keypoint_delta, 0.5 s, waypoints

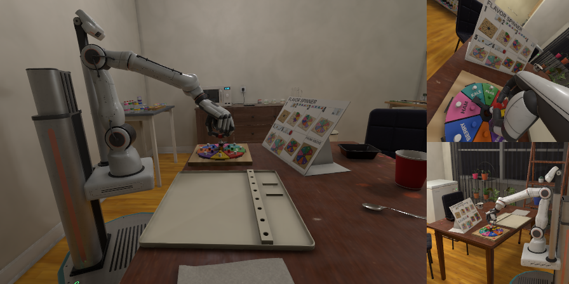R 24 246 965, 0 100 -1, 93 0 -36, 6, tips 24 47 154, 25 84 156, 9 64 89, -15 61 80, -31 60 72. Base. Camera 336, -1 26 96, 100 4 0

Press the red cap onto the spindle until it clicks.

R501509499506500499495500504t502512496i502488494m500500500r500500500l501500500 B500500500
